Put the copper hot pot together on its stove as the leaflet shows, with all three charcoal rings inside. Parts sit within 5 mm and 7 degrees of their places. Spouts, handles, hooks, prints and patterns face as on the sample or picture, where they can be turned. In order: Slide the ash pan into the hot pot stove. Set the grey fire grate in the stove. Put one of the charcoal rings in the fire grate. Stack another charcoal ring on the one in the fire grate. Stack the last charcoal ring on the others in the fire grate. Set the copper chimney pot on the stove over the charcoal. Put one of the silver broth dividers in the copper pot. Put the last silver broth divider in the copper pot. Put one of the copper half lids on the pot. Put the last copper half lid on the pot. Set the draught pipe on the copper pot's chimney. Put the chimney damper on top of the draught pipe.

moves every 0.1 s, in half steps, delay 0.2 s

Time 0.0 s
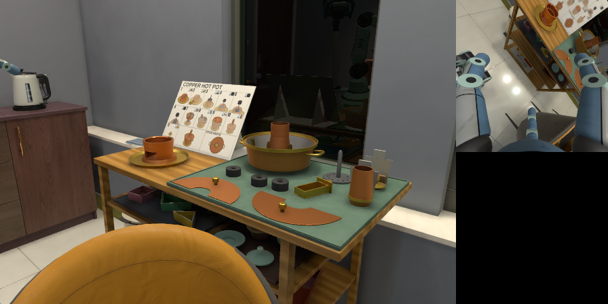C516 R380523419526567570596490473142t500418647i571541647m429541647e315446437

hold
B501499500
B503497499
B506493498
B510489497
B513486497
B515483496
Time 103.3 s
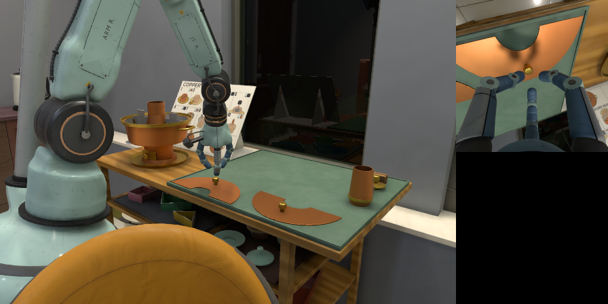C516 R489583491497595532487467594031t500476647i521512647m480512647e455452439

R500538500
R500522500
hold
Rt500499500
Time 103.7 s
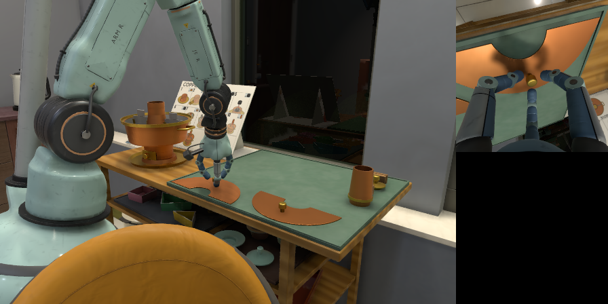C516 R489591491497595533487467594033t500476647i521512647m479512647e460455443

R500500500
Rt500505500i495497500m504497500
Rt500504500
Rt500505500m504498500
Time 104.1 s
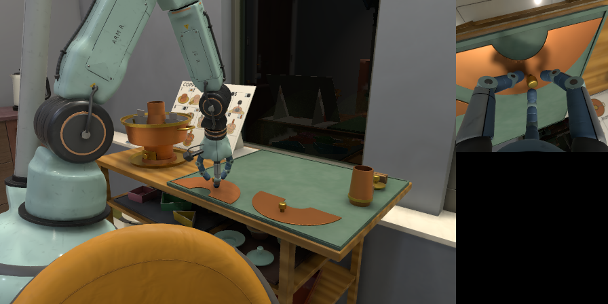C516 R489591491497595533487467594032t500477646i521512647m479512647e460455443

Rt500505500i495497500m505498500
Ri495497500m505498500
Rt500505500i495497500m505497500
Rt500501500i495497500m505497500
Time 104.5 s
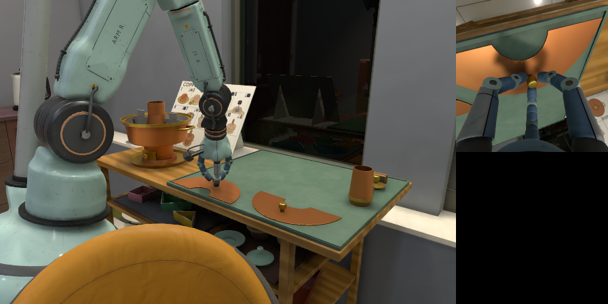C516 R489591491497595533487467594018t500483647i515509647m485509647e460455443

Rt500503498i495497497m504497497
Rt500509495i488493492m512493492
Rt500515492i481489487m519489487
R499496502t500516492i480489487m520489487
R498478508m519489488
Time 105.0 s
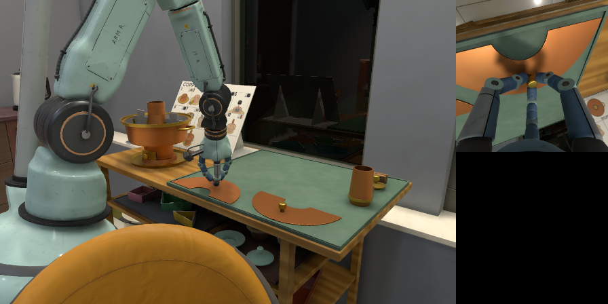C516 R489591491497595533487467594014t500484646i513507646m487507646e460455443

R497456516500498500500
R495432530500496500500
R492414546500496500500
R490408553500494500500
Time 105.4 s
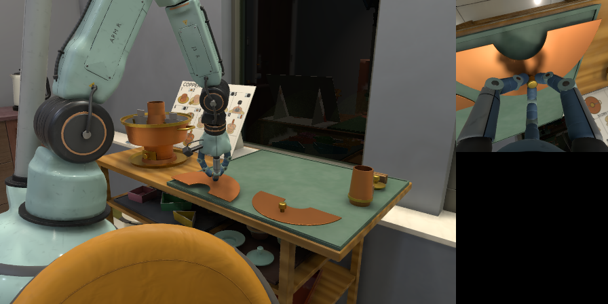C516 R488584494497595532486468594013t500485646i513506646m487507646e454452439

R491404556500494500500
R491402556500494500500
R489402555501494502500
R489404557501494502500
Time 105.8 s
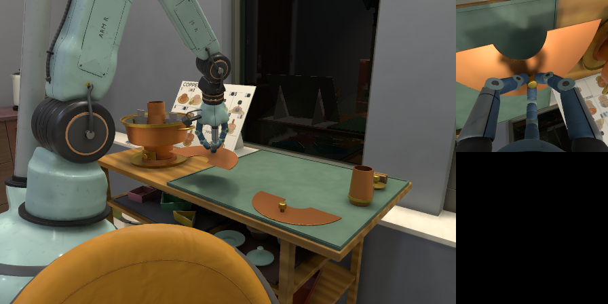C516 R486564505496595532482468593013t500485646i513506646m487507646e446448433

R486406559500492500500
R479412567500492500500
R473422575502494501500
R462442582502494501500
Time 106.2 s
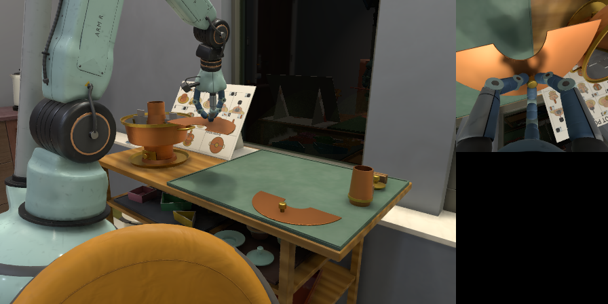C516 R483543518494595531477468592013t500485646i513506646m487507646e444447432

R454458588502494501500
R446476592500494500500
R440490594502492501500
R438496594502492501500
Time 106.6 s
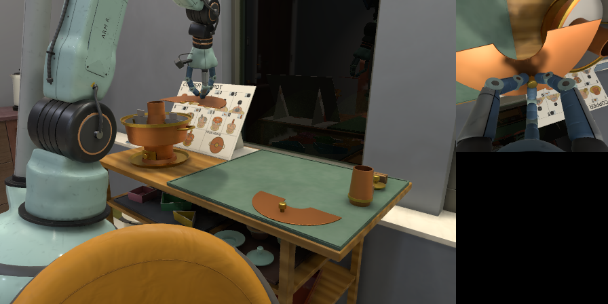C516 R473531536493595531473468591013t500485646i513506646m487507646e446450441

R438498592502494501500
R440498594501494502500
R440498594502494501500
R438500594502494501500
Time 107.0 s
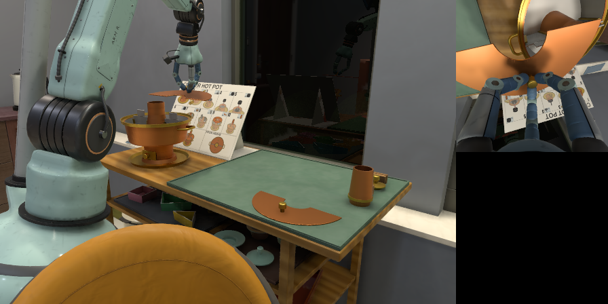C516 R460530556491595530469468590013t500485646i513506646m487507646e446456457

R439506588502494501500
R449532570502494501500
R460558548
R476566524
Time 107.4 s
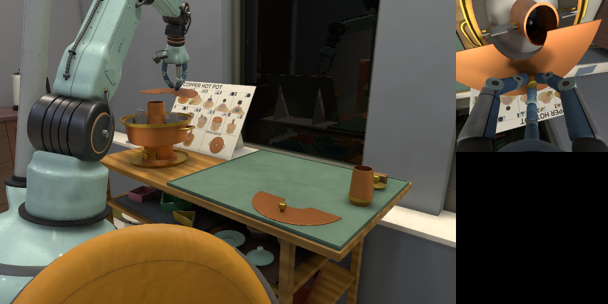C516 R447531576490595530465468588013t500485646i513506646m487507646e442466473

R491558503
R499532496
hold
R501500498
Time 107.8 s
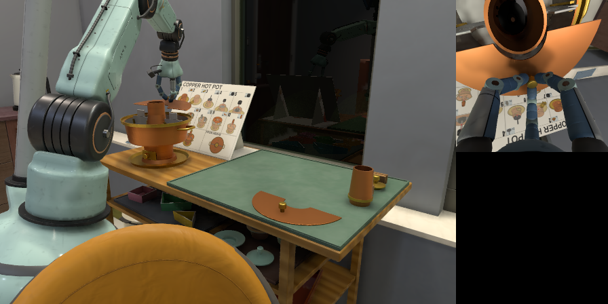C516 R442544581489595530464468588013t500485646i513506646m487507646e442469477

hold
Rm518490489
R500498500
R498502499498500501500
R499508498492500500500
R497514497488500498500
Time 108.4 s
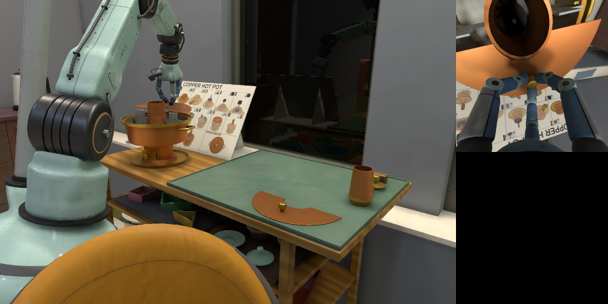C516 R442545580489595530464468588013t500485646i513506646m487507646e442469477

R497518497487500500500
R497520497492500500500
R497524495
R497522495
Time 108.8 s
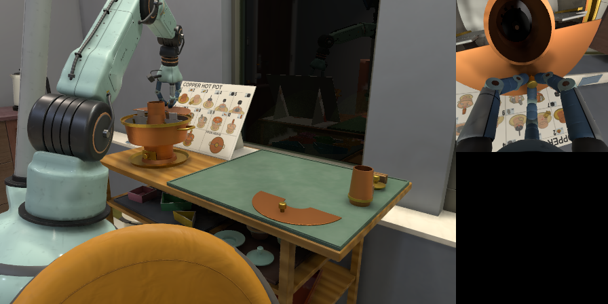C516 R441549580490597522464475590013t500485646i513506646m487507646e441473481

R499520498
R499516498
hold
hold
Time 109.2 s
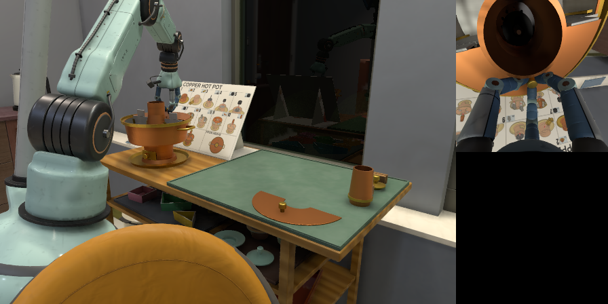C516 R441553579490597522464476590013t500485646i513506646m487507646e441473481

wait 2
R500500500t500508496i489495494m509495495
R500502500t500501500i499500500m501500500
R500500500t500498500i502501500m498501500
R500494500t500496500i504502500m497502500
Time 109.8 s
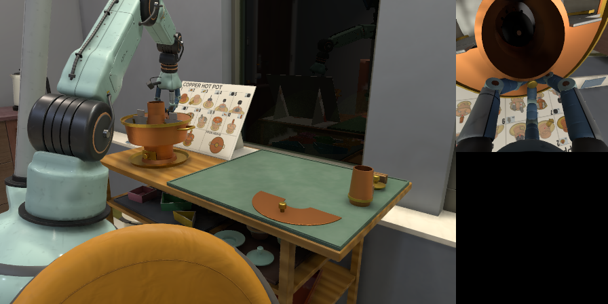C516 R441554579490597522464476590014t500485646i513507646m487508646e441473481

R500474500t500492500i507504500m494504500
R502454499499502502500i507505500m494504500
R506440494499514502500i505503500
R515438486499528504500
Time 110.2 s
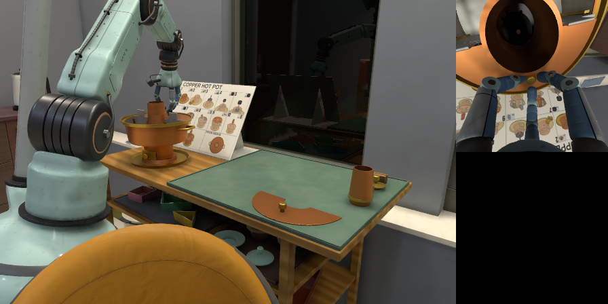C516 R441548579490597522464476590028t500477646i519510647m481511646e441472480

R531460466499536504500
R548490446501540502500
R555510437505542504500
R555518437508540502500
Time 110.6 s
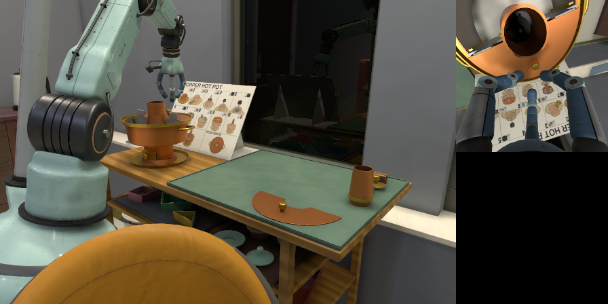C516 R448540572493597525489475596032t500476647i521512646m479512646e443465472

R555522435508540500500
R554522435508540500500
R551522436510540501500
R551522436510540503500
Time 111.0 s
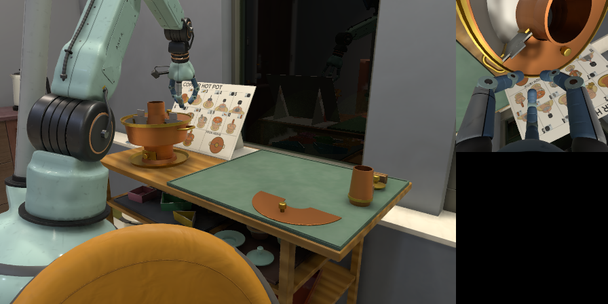C516 R460545558500595532519469593032t500476647i521512646m479512646e446457458

R552520434508540502500
R552520434508540502500
R549522436506538506500
R550522434504538507500
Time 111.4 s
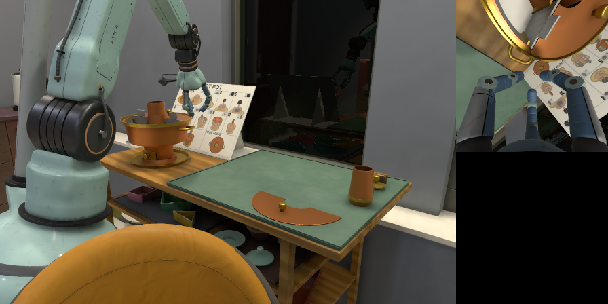C516 R472549544509592538547463580032t500476647i521512646m479512646e446452447

R550520434502540507500
R550522432501540509500
R548522433501538509500
R548522433500540506500
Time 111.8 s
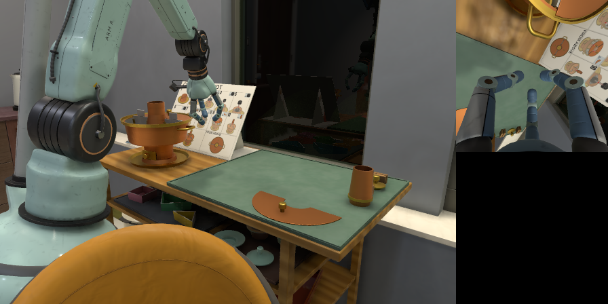C516 R483554529514592537571465561032t500476647i521512646m479512646e446449440

R546522432500540506500
R546522432502538507500
R546522432502538507500
R545522430502540507500
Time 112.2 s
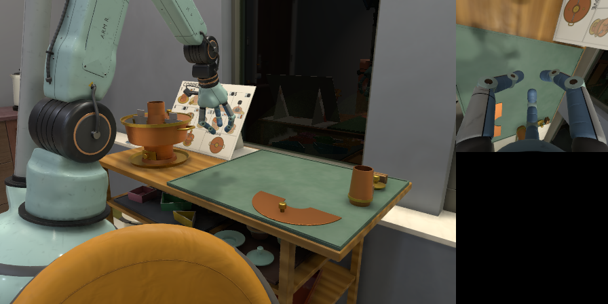C516 R494559514519592533588469537033t500476647i521512646m479512646e446448435

R545522430502540507500
R543522429503540505500
R543520429503540505500
R543522427500540508500
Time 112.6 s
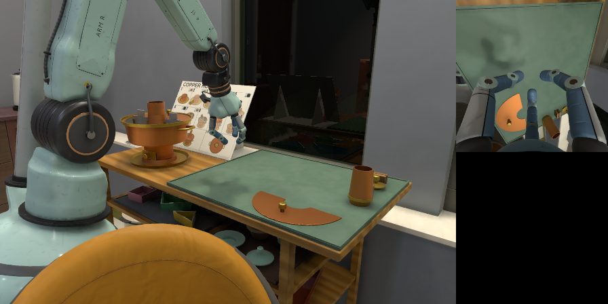C516 R504564499523593529596473508033t500476647i521512646m479512646e446448433

R543522427499540510500
R541522427496540511500
R541522429495540515500
R541522427495540517500
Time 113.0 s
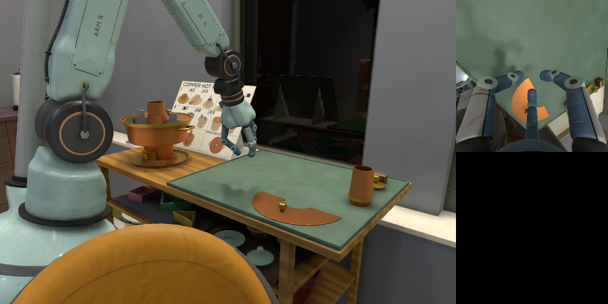C516 R513569483524595522596481479033t500476647i521512646m479512646e449449433

R539522426493540517500
R539522426492540519500
R539522426492540519500
R537522426493540517500
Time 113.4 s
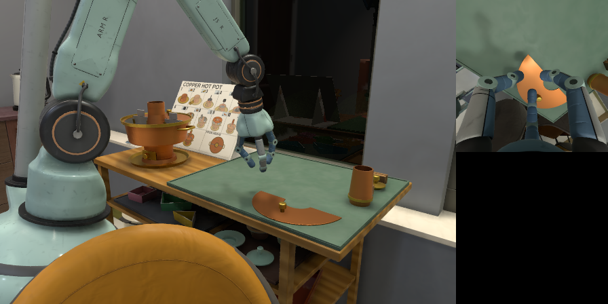C516 R522574467515598512587493451033t500476647i521512646m479512646e457451434

R535522427494540513500
R533522435495538511500
R525524453496530507500
R516528469496522505500
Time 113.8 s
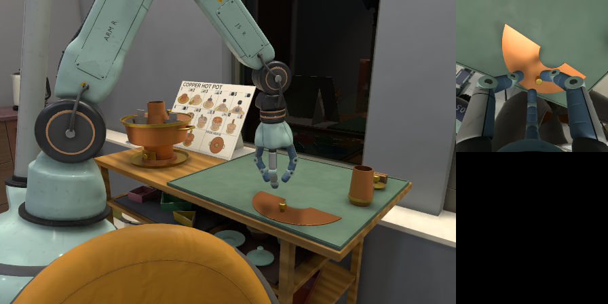C516 R529579451507600505569499428033t500476647i521512646m479512646e466455433

R509518486498512501500
hold
R498500499
hold
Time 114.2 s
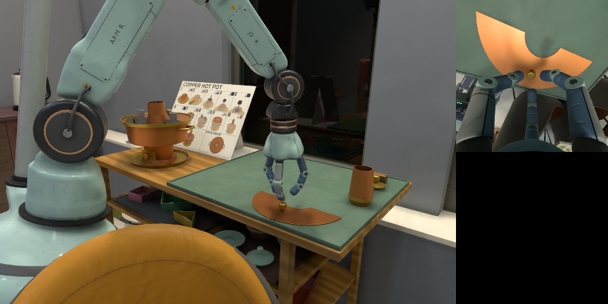C516 R532583447505600503561500421033t500476647i521512646m479512646e470458433

R500500500
hold
R500508500
R498524499500502500500
R498534499500504500500
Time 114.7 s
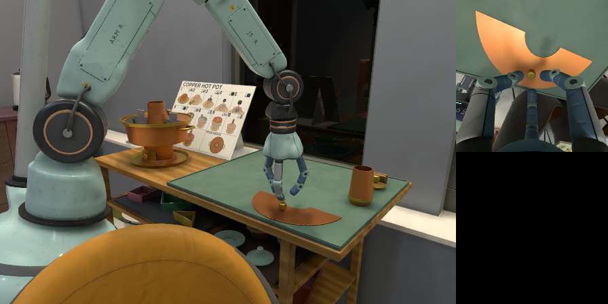C516 R531583447505600503561499421033t500476647i521512646m479512646e470458433

R498536499
R500526500
R500512500
hold
